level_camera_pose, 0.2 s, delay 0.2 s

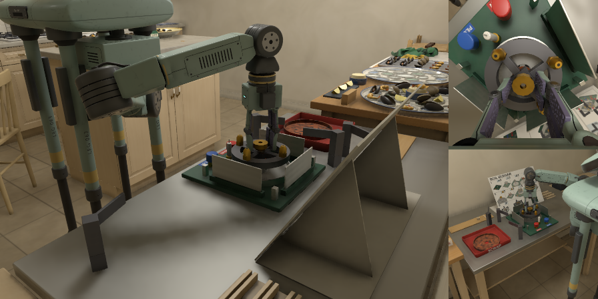R 85 343 828, 0 100 0, 96 0 28, 43. Base. Camera 445, -1 40 92, 100 2 0
R521586457500600500596500528043 B500500500

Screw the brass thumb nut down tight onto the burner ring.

R521586457500600500543500590043
